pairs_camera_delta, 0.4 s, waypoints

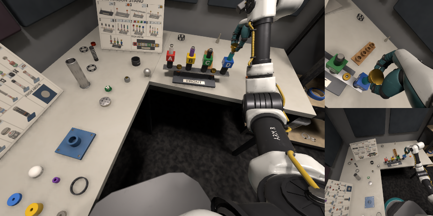R 333 -283 608, -3 57 82, 6 -82 57, 34, tips 15 21 124, 23 70 126, 6 70 125, -10 43 56, -22 42 51. Base. Head -18 48. Camera 542, 3 -58 -81

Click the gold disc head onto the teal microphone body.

position x=-1 y=+7 z=+9 rotation rx=+0.0 ry=-0.1 rz=+0.0 grip=-15 thumb thumb_x=+2 thumb_y=+25 thumb_z=-7 index index_x=-2 index_y=-13 index_z=-3 middle middle_x=+0 middle_y=-12 middle_z=-4 ring ring_x=+0 ring_y=+0 ring_z=+0 little little_x=+0 little_y=+0 little_z=+0 | base forward=+0 left=+0 turn_left=+0.0
